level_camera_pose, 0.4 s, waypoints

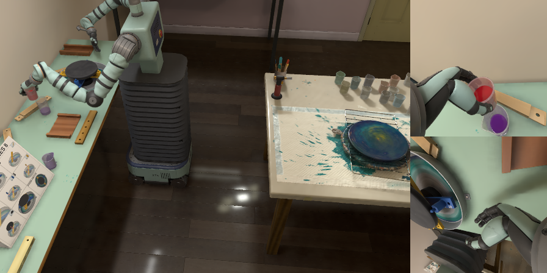R -716 1268 2112, 50 -4 -87, 4 100 -2, 37, tips 12 14 105, 18 64 105, 3 64 105. L -945 1207 1558, -17 91 39, 89 -3 46, 48, tips 12 -10 104, 17 -70 105, 3 -70 105. Base. Camera 1376, 0 71 71, 100 0 0
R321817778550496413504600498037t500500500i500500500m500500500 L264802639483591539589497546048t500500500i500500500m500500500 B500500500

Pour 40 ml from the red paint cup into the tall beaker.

R321817778550497413504600499037 L264802647479582554594501534033t502478496i499514498m500507498
